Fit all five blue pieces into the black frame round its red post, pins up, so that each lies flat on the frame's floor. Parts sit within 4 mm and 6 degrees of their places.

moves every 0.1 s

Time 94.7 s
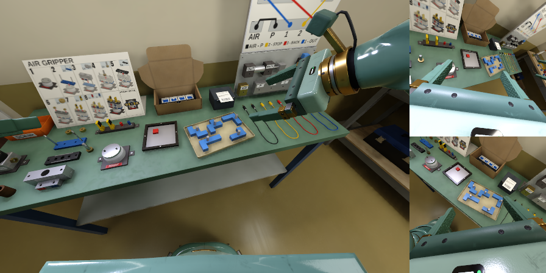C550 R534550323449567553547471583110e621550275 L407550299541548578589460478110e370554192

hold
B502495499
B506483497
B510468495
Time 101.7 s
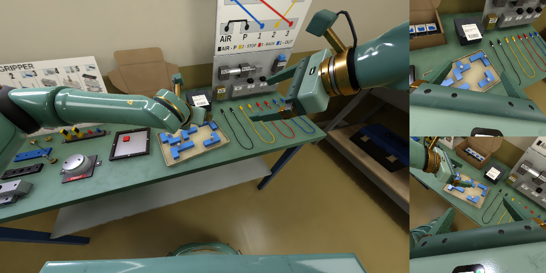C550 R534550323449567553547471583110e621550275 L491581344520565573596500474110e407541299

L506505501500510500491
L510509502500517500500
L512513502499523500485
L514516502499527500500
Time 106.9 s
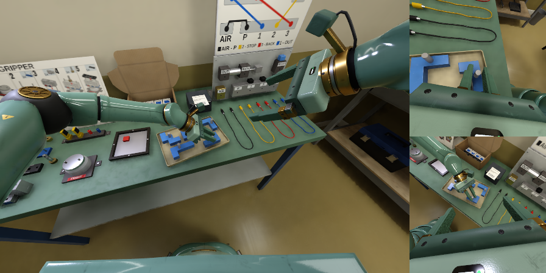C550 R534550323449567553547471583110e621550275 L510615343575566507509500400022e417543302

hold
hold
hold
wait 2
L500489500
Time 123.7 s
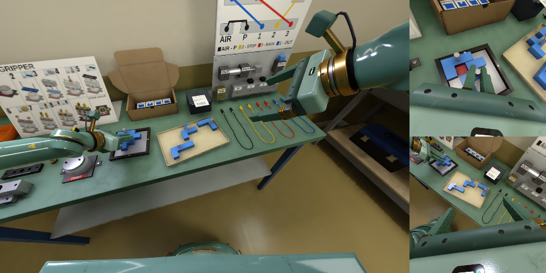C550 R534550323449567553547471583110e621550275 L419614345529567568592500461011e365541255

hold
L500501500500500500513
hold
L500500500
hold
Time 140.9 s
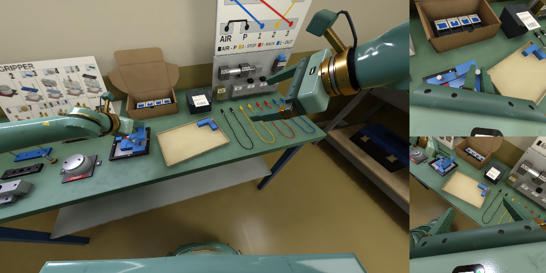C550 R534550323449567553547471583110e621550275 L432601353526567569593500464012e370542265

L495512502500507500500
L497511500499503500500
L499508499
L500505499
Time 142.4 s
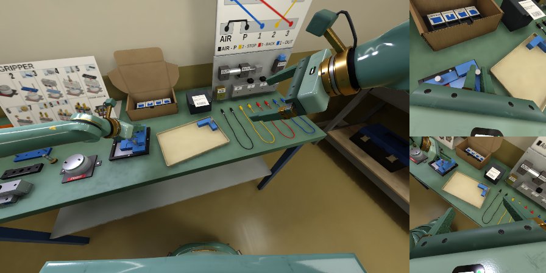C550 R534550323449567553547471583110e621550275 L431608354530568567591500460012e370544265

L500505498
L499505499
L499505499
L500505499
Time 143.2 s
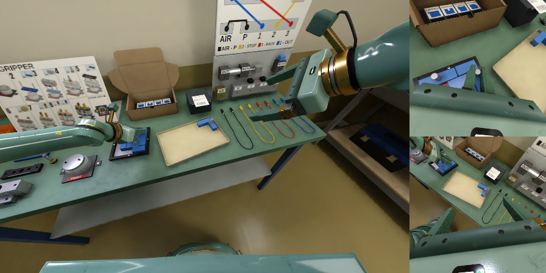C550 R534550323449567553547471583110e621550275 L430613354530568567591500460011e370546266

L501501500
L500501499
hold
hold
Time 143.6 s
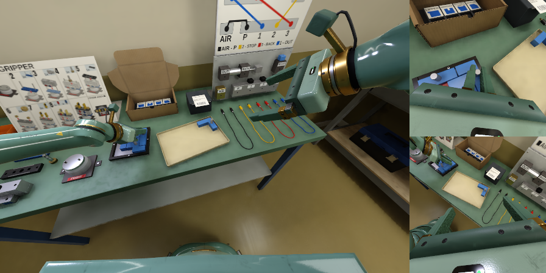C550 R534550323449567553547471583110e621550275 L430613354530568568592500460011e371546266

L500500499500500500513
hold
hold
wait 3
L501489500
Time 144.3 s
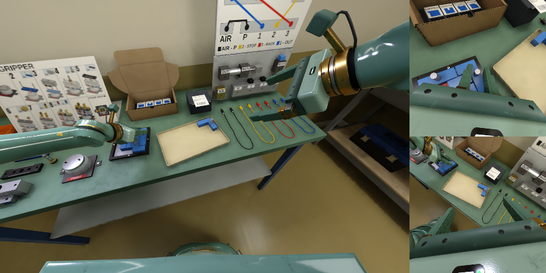C550 R534550323449567553547471583110e621550275 L430613354530568568592500460024e371546266

L504478501500501500500
L519472504500506500500e504483509
L536475508500511500504e511483520
L553482512501515500500e521487532
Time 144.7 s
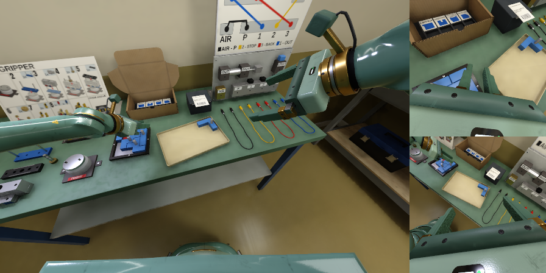C550 R534550323449567553547471583110e622550275 L438604356535567565588500452029e372541270

L562492514501518500504
L566496515500520500500
L564498513500519499500
L541498508501512499500e534478529
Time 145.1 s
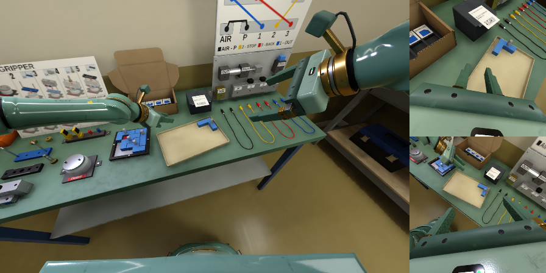C550 R534550323449567553547471583110e621550275 L465602361551567554572500431033e387536286

L515499503e521473515
Le515472508
Le514476506
Le512480504
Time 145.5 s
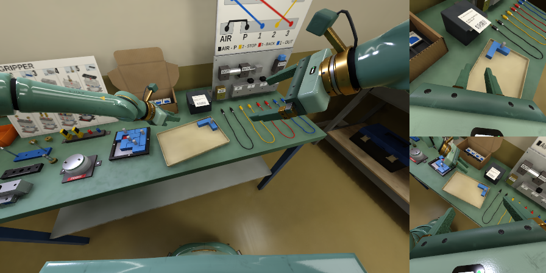C550 R534550323449567553547471583110e622549275 L469601362554566552569500428033e395525291

hold
Le508490503
L499500499
Le506492502
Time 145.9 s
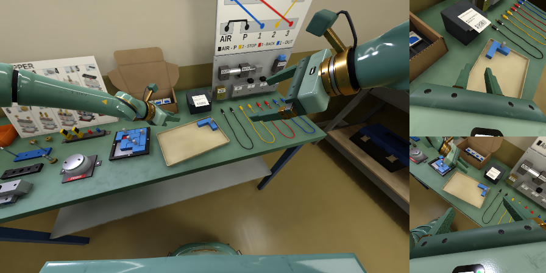C550 R534550323449567553547471583110e621549275 L468601362554566552569500428033e398520292

hold
hold
Le504496502
hold
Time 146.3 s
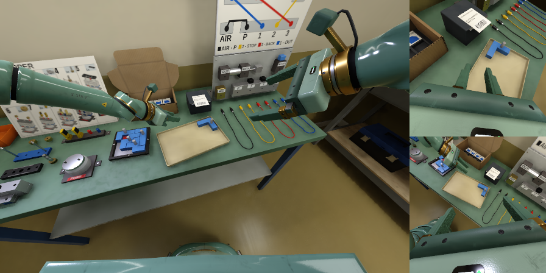C550 R534550323449567553547471583110e621549275 L468601362554566552570500428033e399519292

hold
Le503496502
hold
Re501500499 Le506495501
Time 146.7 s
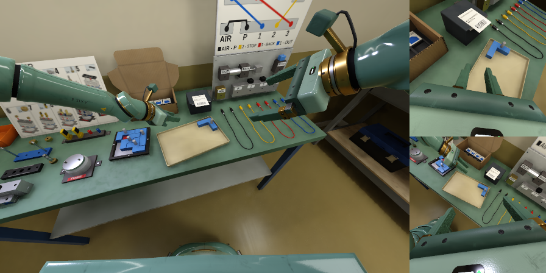C550 R534550323449567553547471583110e621550275 L468601362554566552569501428033e400517293

hold
L503499501500501500500
L524499505500507500500
L549499510500514500500
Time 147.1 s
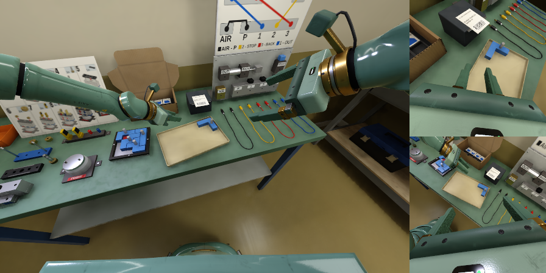C550 R534550323449567553547471583110e622550275 L472601363556566550567500425033e404518295

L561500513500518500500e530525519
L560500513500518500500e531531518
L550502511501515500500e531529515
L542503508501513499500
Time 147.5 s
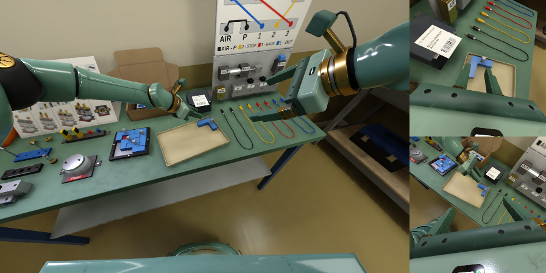C550 R534550323449567553547471583110e621550275 L496602368566567535546500411033e417528302

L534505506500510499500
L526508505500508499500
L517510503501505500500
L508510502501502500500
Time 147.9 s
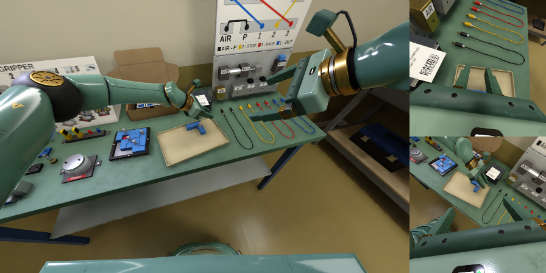C550 R534550323449567553547471583110e621549275 L508605370570566526535500406033e427538305

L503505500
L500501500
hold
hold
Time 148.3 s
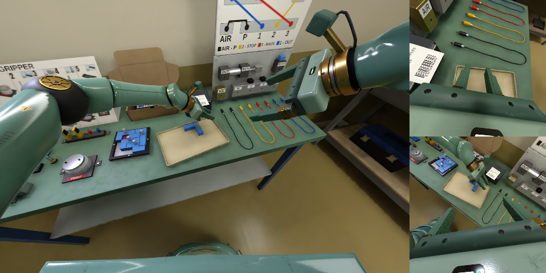C550 R534550323449567553547471583110e621550275 L508607370570566527535500406033e428539305

L494495496
L486491493
L476491489
L471496486
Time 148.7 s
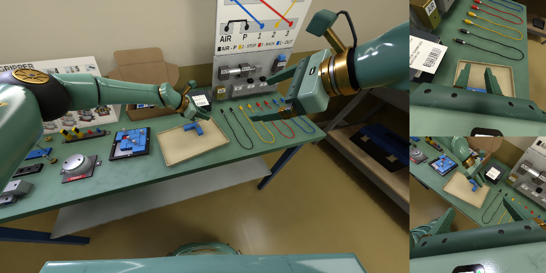C550 R534550323449567553547471583110e621550275 L501604367570566527535501406033e421536304

L472498486
L477499488
L484500492499501500500
L489500495
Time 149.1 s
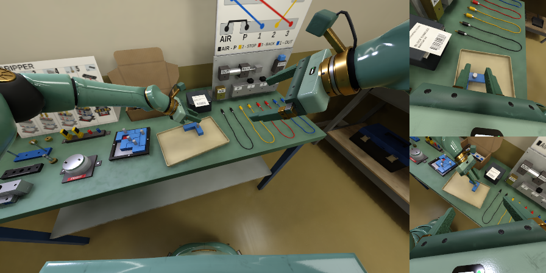C550 R534550323449567553547471583110e621550275 L492604363570566526535500406033e411534301

L494500497
hold
L500499499
hold
L501500500
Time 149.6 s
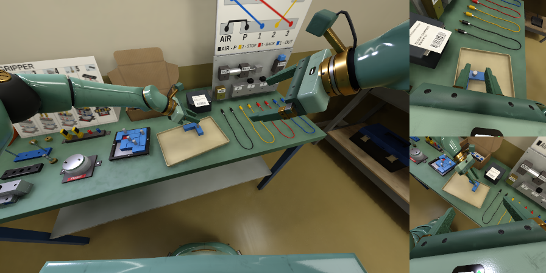C550 R534550323449567553547471583110e621550275 L492604363571566526534500406033e410534300

L504504501
L506510503
L506515503
L504518502500500499496
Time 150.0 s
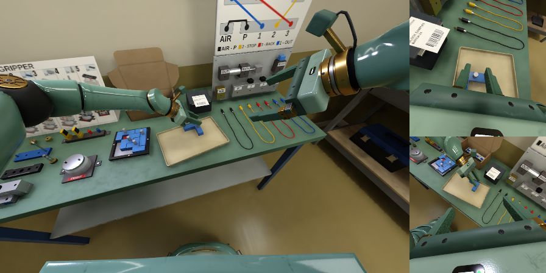C550 R534550323449567553547471583110e621550275 L494609364571566526534500406033e412537301

L502516500
L500513499501499500497
L500508500
L500506500500500500500
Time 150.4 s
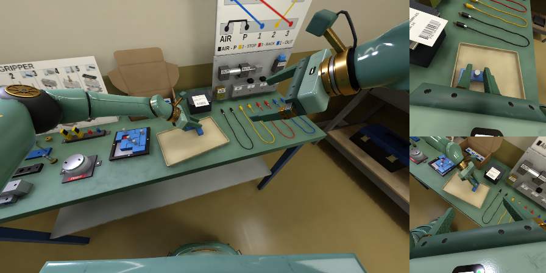C550 R534550323449567553547471583110e621550275 L494614364571566527535500406026e413542301

L500503500
hold
hold
L500499499500500500496
hold
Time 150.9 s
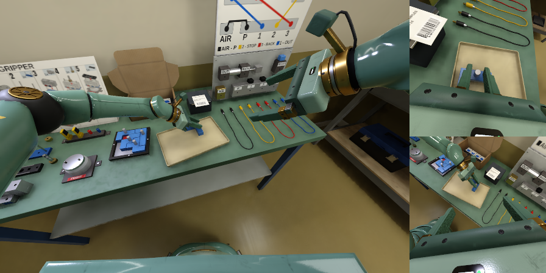C550 R534550323449567553547471583110e621550275 L494615364571565526535500406022e413543301

hold
hold
L500499500500500500478
hold
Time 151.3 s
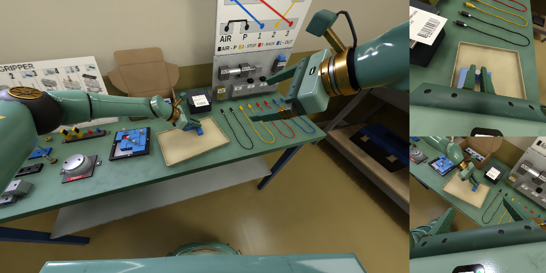C550 R534550323449567553547471583110e621550275 L494615364571566526535500406012e413543301

hold
L500500499
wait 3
L500489499
L499478499500499500500
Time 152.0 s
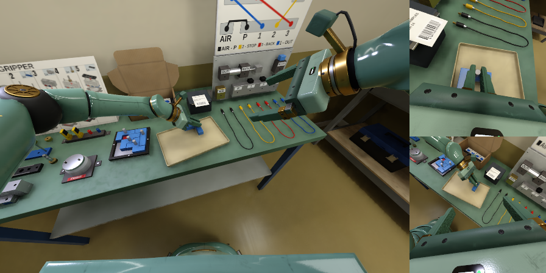C550 R534550323449567553547471583110e621550275 L494612364571565526535500406012e413542301

L493467499501493500500
L486464497500486500500
L478469495500478500500
L474480494499474500500
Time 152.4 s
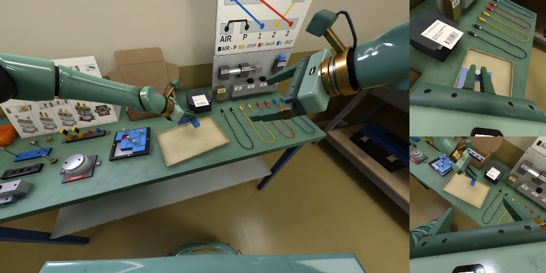C550 R534550323449567553547471583110e622550275 L487599363563565543556500417012e410523299

L475489495500476499500e512455492
L478494497500479500500e505474493
L479498497500481500500e497487494
L475500495499478501500e496491495
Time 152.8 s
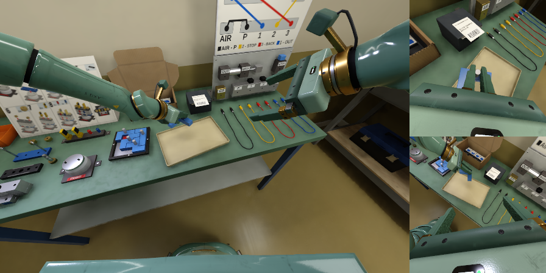C550 R534550323449567553547471583110e621550275 L477597361547565559579499438012e411510295

L471499493500474500500e494494495
L468500492500471500500e490501496
L467500492500470500500e485510497
L467500492499470501500e482517498
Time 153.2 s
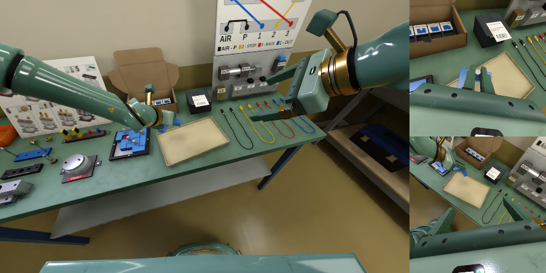C550 R534550323449567553547471583110e621549275 L464597358519565573597499476012e407510294

L467501490499470500500e482522499
L467500490500470500500e485525500
L466500490500469500500e485529500
L466500489500469500500e490527501
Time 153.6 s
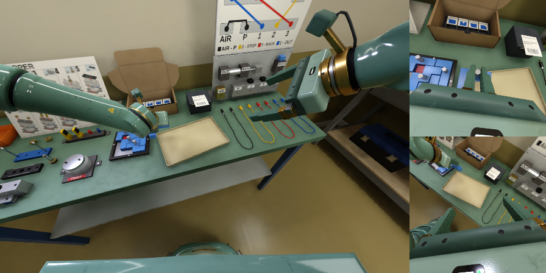C550 R534550323449567553547471583110e621550275 L450597354486566574598499519012e399521293

L467501489500470500500
L468500489501470500500
L468499488501469500500e507505505
L468499487500469500500e505506504
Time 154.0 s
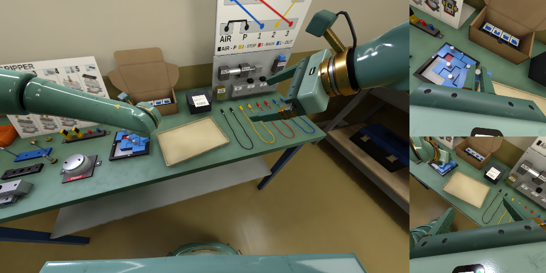C550 R534550323449567553547471583110e621549275 L436597349457566561581499558012e399524294

L467500486500469500500
L468500487500469500500
L470500486500469500500
L470500485500469500500e504500502
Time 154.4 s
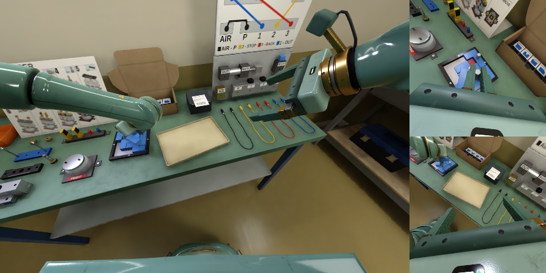C550 R534550323449567553547471583110e621550275 L422597343435566537549500587012e402523295

L471500485500470500500e501503501
L471502486500471500500e501502501
L474503487500472500500e499507501
L478505488501475500500e497508500
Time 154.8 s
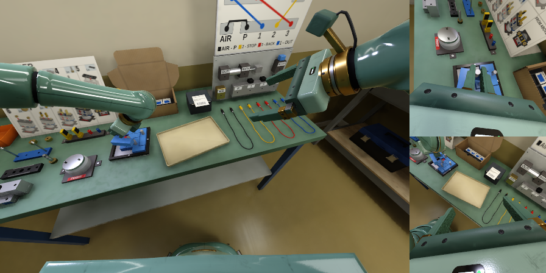C550 R534550323449567553547471583110e621549275 L411598337426566507510500599012e401524295

L481508489501479500500
L484510491500483500500
L488512492500486500500e499511501
L493513495500491500500e499513501
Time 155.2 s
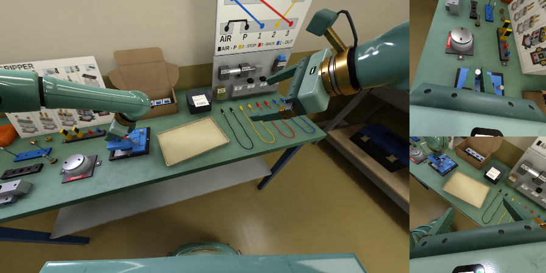C550 R534550323449567553547471583110e621550275 L405603334426566490487500599012e401528295

L496512497500496500500e497515500
L498509499
L499505500
L500502500
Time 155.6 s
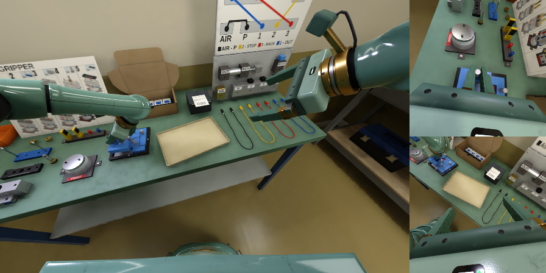C550 R534550323449567553547471583110e621550275 L404607334426566488485500599012e400533296

L501501499
hold
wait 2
L500501499
L500502498
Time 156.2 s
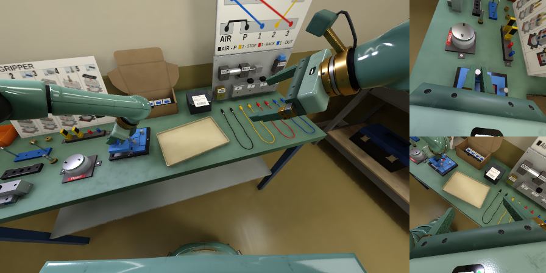C550 R534550323449567553547471583110e621550275 L404607333426566489485500599012e400533296

L500504498
L500505499
L501505500
L501505500
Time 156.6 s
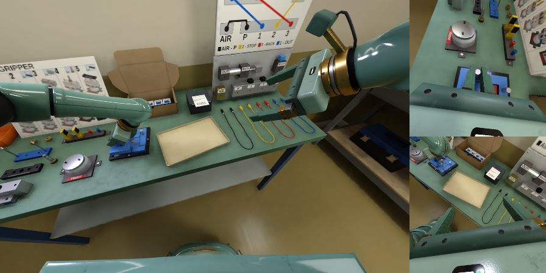C550 R534550323449567553547471583110e621550275 L404609333426566489485500599012e401534296

L501505500
L500505500
L500505499500499500500
L500505499
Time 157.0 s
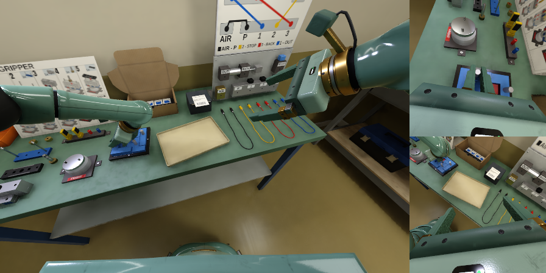C550 R534550323449567553547471583110e621550275 L405612333426566488484500599012e401536296

L500504499
L500503499
L500502499
hold
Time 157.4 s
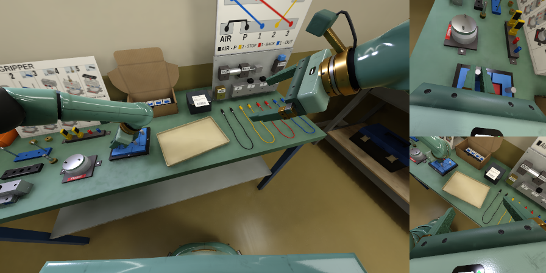C550 R534550323449567553547471583110e621550275 L404614333426566488484500599012e401537296

L500501500
hold
hold
L500500500500500500500
hold
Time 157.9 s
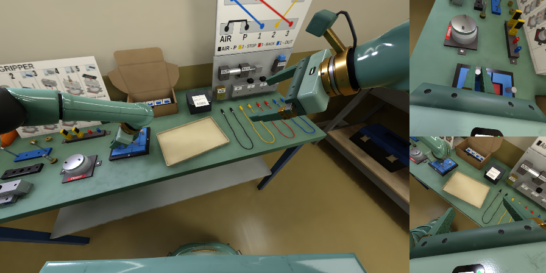C550 R534550323449567553547471583110e621550275 L404614333426566487484501599012e402537297

hold
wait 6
L500500500500500500512
hold
hold
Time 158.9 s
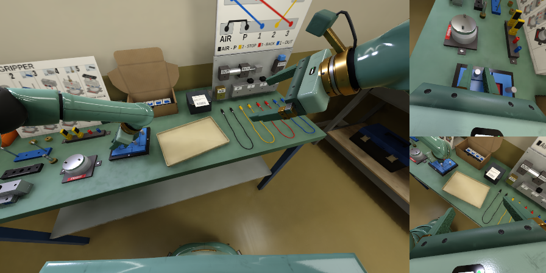C550 R534550323449567553547471583110e621550275 L405614333426566487484501599024e402538297

L500499499
L500496499
L500490499501500499500
L499481498501501499500
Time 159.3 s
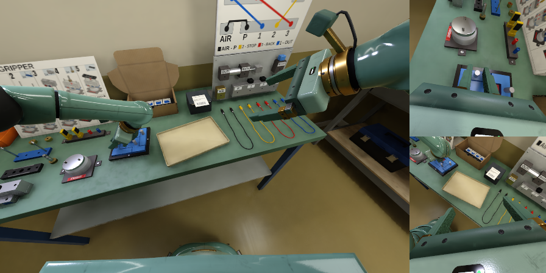C550 R534550323449567553547471583110e621550275 L405611333426566488484500599024e401536296

L498470496500503500500
L496465494500506500513
L493466491500511500500
L491469488500515500527
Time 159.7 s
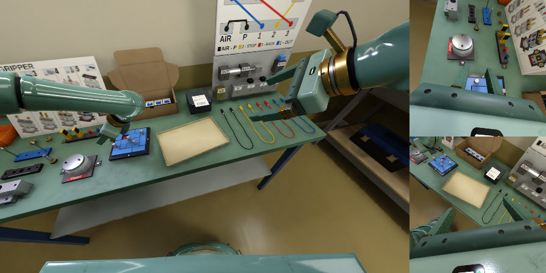C550 R534550323449567553547471583110e621550275 L402597330425567498497500600050e395526292

L490474485500516500500
L490478485500515500512
L489480485500514500500
L490483485500512500506
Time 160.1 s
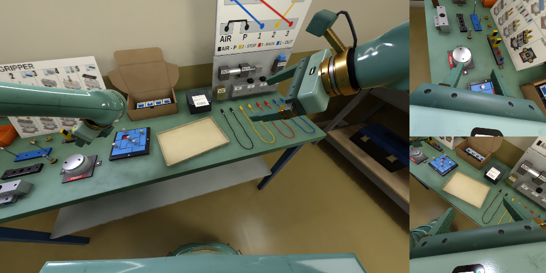C550 R534550323448567553547471583110e621550275 L398588324427567514519499598069e383522281

L490485484500510500500
L491487485500507500500
L493490488
L495494492
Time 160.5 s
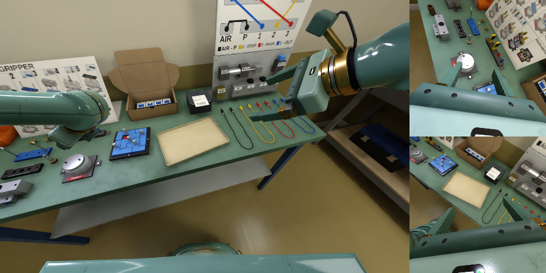C550 R534550323449567553547471583110e622550275 L394583319429567521527499596069e376521272

hold
L499499498
hold
hold
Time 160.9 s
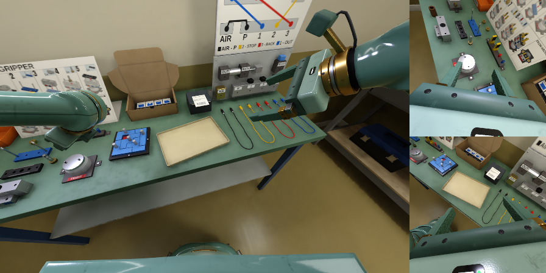C550 R534550323449567553547471583110e621550275 L394583318429567520527499596069e375521271

hold
hold
hold
hold
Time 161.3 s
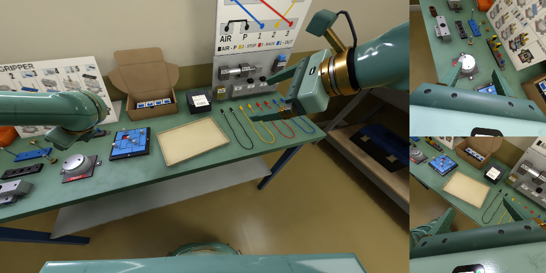C550 R534550323449567553547471583110e621550275 L394583318429567520527499596069e375521271

done
